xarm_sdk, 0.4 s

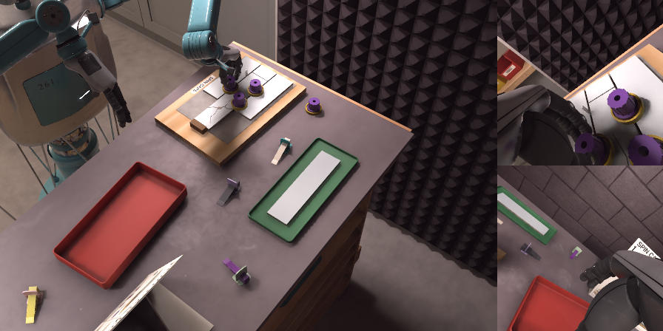R 508 -27 250, 0 0 -100, 100 0 0, 96, tips 15 -12 123, 21 106 124, 4 106 125. L 483 343 67, 0 0 -100, 34 -94 0, 21, tips 15 -28 124, 24 -63 125, 7 -64 125. Base. Camera 1371 -375 1130, -47 40 -79, 69 73 -3
right.set_servo_cartesian([508.2, -27.3, 249.9, 180.0, 0.0, 90.0])
right.set_gripper_position(850)
right.move_thumb(15.0, -12.0, 123.1)
right.move_index(21.2, 105.6, 124.3)
right.move_middle(4.0, 106.3, 125.3)
left.set_servo_cartesian([483.3, 342.8, 66.8, -179.8, 0.0, 19.8])
left.set_gripper_position(185)
left.move_thumb(14.5, -27.9, 123.9)
left.move_index(23.8, -63.1, 124.7)
left.move_middle(7.1, -64.5, 125.4)
base.move(0.0, 0.0, 0.0)

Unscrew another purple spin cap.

right.set_servo_cartesian([508.5, -27.2, 249.6, 180.0, 0.0, 90.0])
left.set_servo_cartesian([482.4, 342.3, 64.8, -179.9, 0.2, 11.5])
left.set_gripper_position(203)
left.move_thumb(14.4, -26.5, 124.0)
left.move_index(23.9, -64.5, 124.9)
left.move_middle(6.8, -66.2, 125.5)
